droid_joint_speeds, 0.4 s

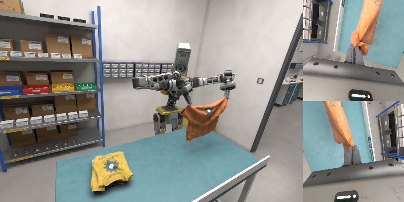R joints 115 66 -90 107 106 -76 -51, 468 -236 1222, 41 37 -84, 90 0 44, 2. L joints 114 57 -88 110 103 -73 -40, 468 166 1222, 41 -37 -83, -90 0 -44, 4. Torso joints 484. Base. Camera 1144 -948 1555, -80 49 -34, 49 87 8

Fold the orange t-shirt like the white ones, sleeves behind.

[-0.07, -0.19, -0.12, -0.30, -0.11, 0.22, -0.18, 1.00, -0.08, -0.15, -0.11, -0.29, -0.15, 0.20, -0.19, 1.00, 0.001, 0.000, 0.000, 0.000]
